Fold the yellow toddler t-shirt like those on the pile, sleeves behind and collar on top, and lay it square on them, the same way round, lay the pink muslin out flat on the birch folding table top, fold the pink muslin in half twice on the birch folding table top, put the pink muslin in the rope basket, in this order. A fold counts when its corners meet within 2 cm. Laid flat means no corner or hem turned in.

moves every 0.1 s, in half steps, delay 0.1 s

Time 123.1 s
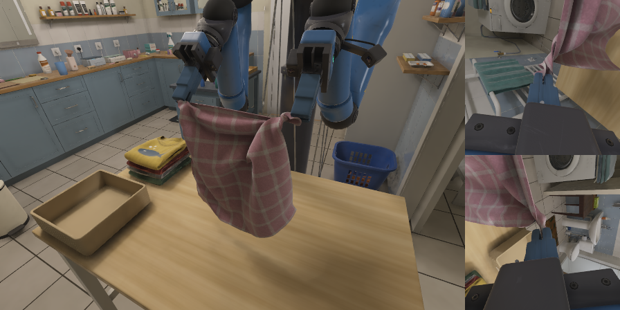C531 R469532361463562430472421445003e497563444 L522532333463562430528579555002e574562408

hold
hold
hold
hold
hold
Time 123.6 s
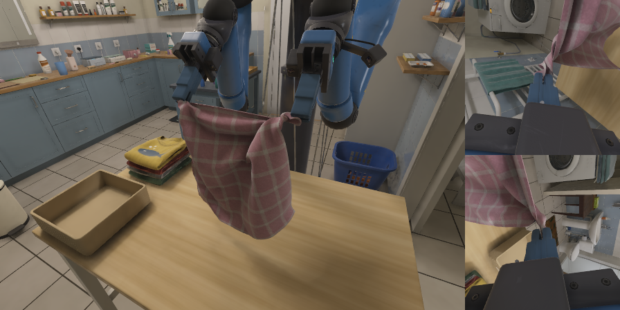C531 R469532361463562430472421445003e497563444 L522532333463562430528579555002e574562408

hold
hold
hold
hold
R496502500 L500502498
R494506497 L501506494
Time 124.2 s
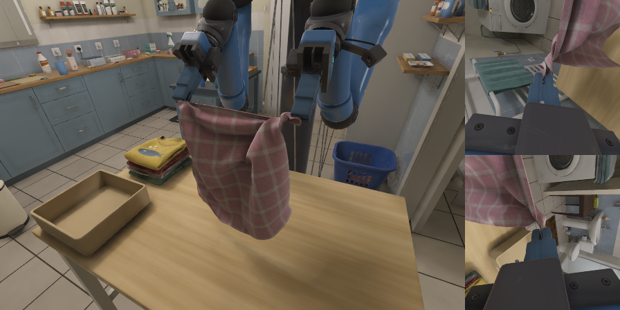C531 R469532361463562430472421445003e497563444 L522532333463562430528579555002e574562408

R491510493 L501510488
R487512490 L500512486
R487514492 L500512484
R487514492 L502512484
R485512492 L502514484
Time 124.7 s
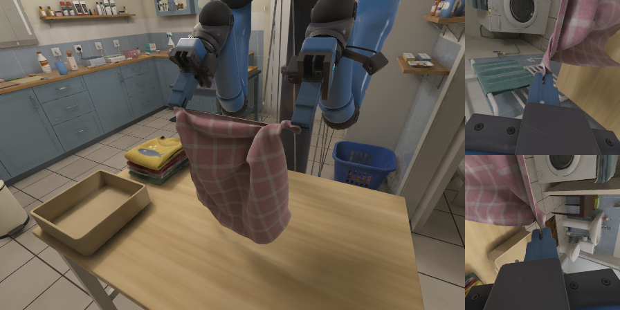C531 R467535359463562430472421445003e496564445 L522535330463562431529579555002e575562408

R485512494 L502514484
R489510495 L504510486
R492508497 L501506490
R496504500
L500500500
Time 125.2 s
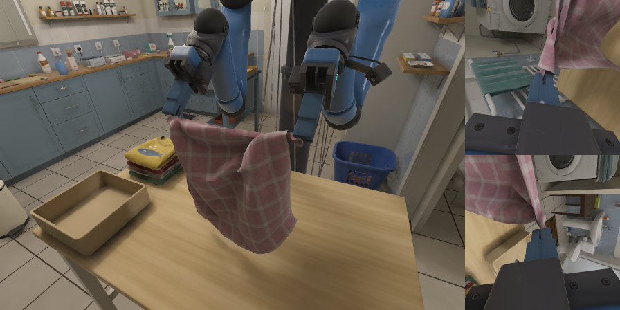C531 R464538357463562431472421445003e495564446 L522538326463562430528579555002e576562408

R500500500
hold
hold
hold
hold
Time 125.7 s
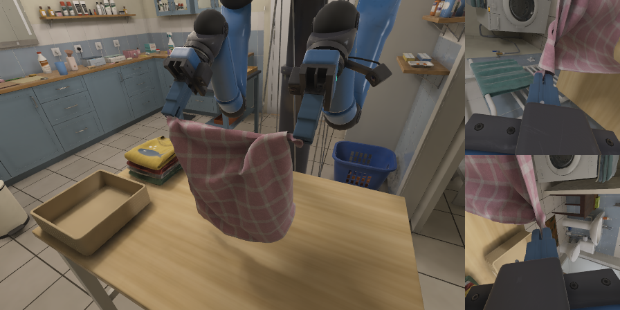C531 R463538357463562430472421445003e495564446 L522538326463562430528579555002e576562408

hold
hold
hold
hold
hold
